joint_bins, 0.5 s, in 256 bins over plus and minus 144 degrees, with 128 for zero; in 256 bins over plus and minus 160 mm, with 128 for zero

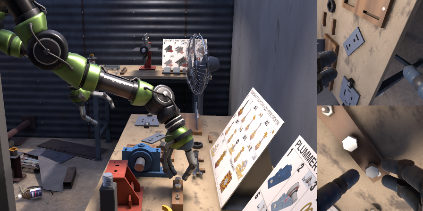R joints -16 20 49 -40 -46 -112, 594 -124 861, 0 0 -100, -87 49 0, 26, tips 0 -22 145, 12 22 146, -12 21 147. L joints 3 -42 116 1 -68 10, 282 244 938, 70 14 -70, -68 -19 -71, 80, tips 0 50 145, 12 -48 146, -12 -48 146. Torso joints 839. Base. Camera 599 -1113 1350, -6 96 -27, 100 7 0

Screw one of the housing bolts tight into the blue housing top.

128 128 127 128 128 129 52 128 128 128 128 128 128 128 128 128 128 128 128 128 128 128 162 128 128 128 128 128 128 128 128 128 128 128 128 128
